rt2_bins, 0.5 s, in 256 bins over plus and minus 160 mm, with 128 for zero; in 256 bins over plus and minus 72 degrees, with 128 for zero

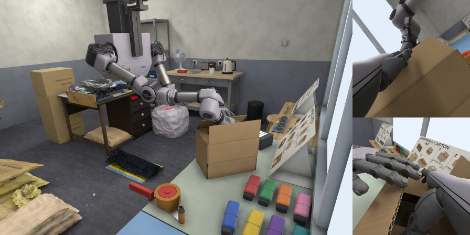R 655 35 186, -27 34 -90, 74 67 4, 96, tips 13 -36 107, 29 132 104, 5 133 105, -19 132 103, -45 125 81. L 604 90 186, 38 -50 -78, -46 62 -63, 31, tips 56 -104 74, 31 -146 94, 5 -154 101, -20 -146 96, -45 -123 84. Base. Camera 1058 -900 646, -57 75 -35, 80 59 -3

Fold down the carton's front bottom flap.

0 139 98 196 137 118 124 0 129 127 127 128 128 128 128 128 128 128 127 128 128 128 128 132 127 120 138 136 128 183 128 128 128 128 130 130 128 128 128 128 129 130 128 130 129 128 128 128
